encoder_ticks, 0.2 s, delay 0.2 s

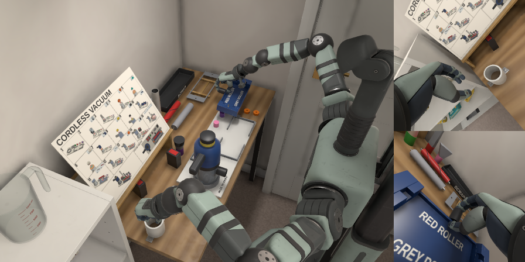R joints 138 55 15 91 19 -2 -55, 578 -426 103, 11 0 -99, 99 1 11, 24, tips 11 19 104, 18 57 105, 5 54 103, -9 35 47. L joints 147 61 44 108 60 -1 -47, 512 340 201, -1 -1 -100, -100 0 1, 26, tips 13 -20 105, 20 -58 106, 6 -58 105, -9 -34 55. Torso joints 613. Base. Camera 174 751 1092, 29 -64 -71, -91 -41 0
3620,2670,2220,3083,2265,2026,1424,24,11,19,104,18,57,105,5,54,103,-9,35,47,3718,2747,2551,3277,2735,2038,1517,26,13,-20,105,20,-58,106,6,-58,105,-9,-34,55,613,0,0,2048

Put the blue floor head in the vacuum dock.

3673,2621,2238,3294,2344,2164,1559,9,16,49,92,18,43,101,4,45,100,-9,36,47,3717,2747,2551,3276,2734,2038,1516,26,13,-20,105,20,-58,106,6,-58,105,-9,-34,55,613,0,0,2048
